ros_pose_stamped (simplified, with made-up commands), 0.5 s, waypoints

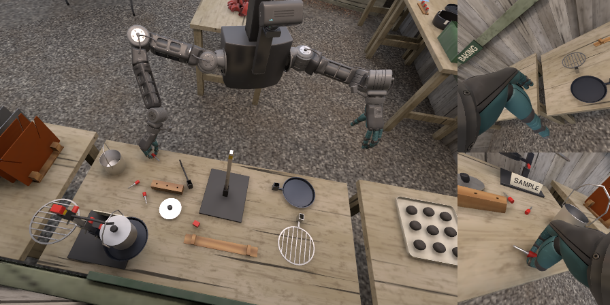R 353 -569 15, 11 9 -99, 61 -79 0, 4, tips 15 33 124, 16 61 125, 6 44 66, -10 42 59. L 556 324 328, 0 0 -100, -100 0 0, 96, tips 15 12 123, 21 -106 124, 4 -106 125, -13 -107 122. Base. Camera 1033 -349 1063, -52 14 -84, 16 99 7
right_pose: {position: {x: 0.3534, y: -0.5688, z: 0.0147}, orientation: {x: -0.944, y: -0.324, z: -0.064, w: 0.023}}
right_gripper: {position: 0.0044}
right_thumb: {thumb_x: 0.0154, thumb_y: 0.0330, thumb_z: 0.1238}
right_index: {index_x: 0.0157, index_y: 0.0610, index_z: 0.1249}
right_middle: {middle_x: 0.0065, middle_y: 0.0438, middle_z: 0.0663}
right_ring: {ring_x: -0.0102, ring_y: 0.0415, ring_z: 0.0589}
left_pose: {position: {x: 0.5563, y: 0.3244, z: 0.3279}, orientation: {x: 0.707, y: -0.707, z: 0.000, w: 0.000}}
left_gripper: {position: 0.0960}
left_thumb: {thumb_x: 0.0151, thumb_y: 0.0120, thumb_z: 0.1231}
left_index: {index_x: 0.0211, index_y: -0.1057, index_z: 0.1242}
left_middle: {middle_x: 0.0040, middle_y: -0.1062, middle_z: 0.1253}
left_ring: {ring_x: -0.0125, ring_y: -0.1069, ring_z: 0.1215}
base: {forward: 0.0000, left: 0.0000, turn_left: 0.000}

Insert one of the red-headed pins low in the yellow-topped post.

right_pose: {position: {x: 0.3855, y: -0.5347, z: 0.0619}, orientation: {x: -0.931, y: -0.359, z: -0.062, w: 0.028}}
right_gripper: {position: 0.0000}
right_thumb: {thumb_x: 0.0154, thumb_y: 0.0360, thumb_z: 0.1229}
right_index: {index_x: 0.0157, index_y: 0.0575, index_z: 0.1238}
right_middle: {middle_x: 0.0063, middle_y: 0.0439, middle_z: 0.0663}
right_ring: {ring_x: -0.0102, ring_y: 0.0403, ring_z: 0.0590}
left_pose: {position: {x: 0.5561, y: 0.3244, z: 0.3278}, orientation: {x: 0.707, y: -0.707, z: 0.000, w: 0.000}}
base: {forward: -0.0001, left: -0.0003, turn_left: 0.000}
